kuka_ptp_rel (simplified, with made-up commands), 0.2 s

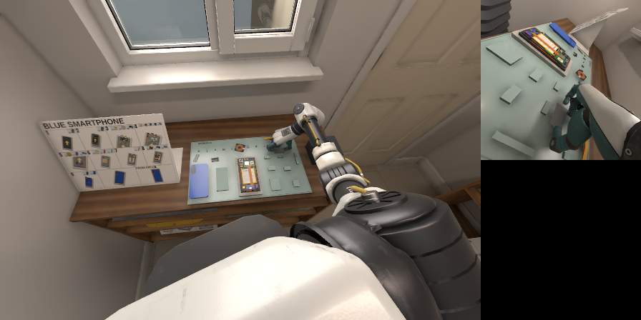R joints 22 34 66 69 -88 -86, 441 -397 13, 0 1 -100, 30 96 1, 31, tips 16 15 107, 16 79 108, 6 44 74, -9 40 66, -22 39 59. Torso joints 380. Base. Camera 65 -33 708, 49 -21 -85, -39 -92 0

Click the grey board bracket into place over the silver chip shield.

PTP_REL {A1 0.21, A2 -0.17, A3 -0.68, A4 -0.18, A5 0.15, A6 -0.49}
GRIP(31.0)
